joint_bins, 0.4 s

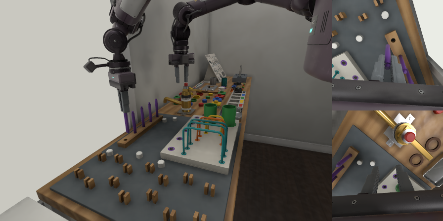R joints 119 36 -129 85 -71 24 -1, 556 -265 190, 0 0 -100, -70 -71 0, 32. L joints 103 2 -124 51 -72 31 20, 625 78 151, 0 1 -100, 87 -49 0, 11. Torso joints 735. Base. Camera 249 496 327, 44 -83 -33, -89 -45 -5

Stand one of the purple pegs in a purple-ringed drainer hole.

127 128 128 127 128 128 128 73 139 177 158 237 125 85 182 0 129 128 128 128
